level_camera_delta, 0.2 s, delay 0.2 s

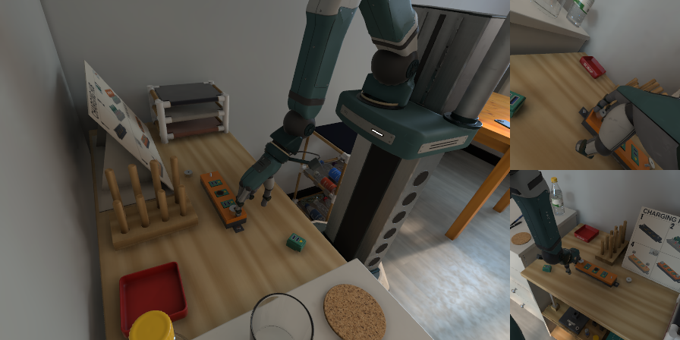R 31 473 498, -6 100 -4, -82 -7 -57, 42, tips 16 9 124, 17 88 125, 7 44 74. Camera 1298, 5 58 81, 100 -8 0

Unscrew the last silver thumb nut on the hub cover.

R492500527500507500497t500500500i498495500m500500501
